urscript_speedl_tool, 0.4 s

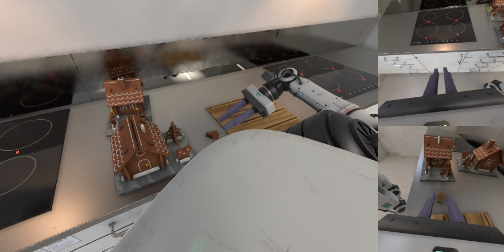R 135 395 449, -78 59 -19, -24 0 97, 38. L -496 212 -250, -33 79 52, 85 1 52, 17. Base. Head -57 42. Camera 457, 0 68 74, 100 0 0

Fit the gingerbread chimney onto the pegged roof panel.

speedl(in_tool([-0.044, 0.004, 0.058, 0.06, 0.00, -0.04]), a=5) # right
rq_move(180) # right
speedl(in_tool([0.000, 0.000, 0.000, 0.00, 0.00, 0.00]), a=5) # left
rq_move(221) # left
set_base([0.000, 0.000, 0.000])
set_head([0.00, 0.00])
